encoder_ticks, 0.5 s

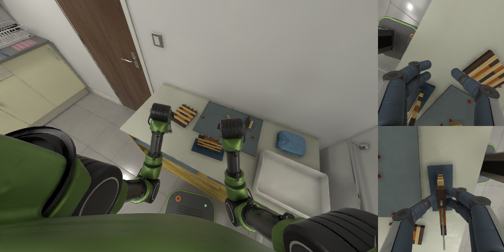R joints -25 4 133 -20 -102 -160, 444 -98 180, -2 -2 -100, -99 11 2, 12, tips 0 -14 146, 12 15 147, -12 14 147. L joints -3 2 130 -11 -94 -167, 480 221 155, 0 0 -100, 97 26 0, 35, tips 0 27 145, 12 -25 146, -12 -25 147. Torso joints 678. Base. Camera 102 15 800, 53 11 -84, 21 -98 0
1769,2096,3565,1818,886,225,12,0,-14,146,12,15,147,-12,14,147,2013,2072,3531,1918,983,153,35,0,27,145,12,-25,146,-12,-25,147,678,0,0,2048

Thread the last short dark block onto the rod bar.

1753,2061,3532,1796,946,238,0,0,-9,145,12,12,146,-12,11,146,2013,2072,3530,1918,983,153,35,0,27,145,12,-26,146,-12,-26,146,678,0,0,2048
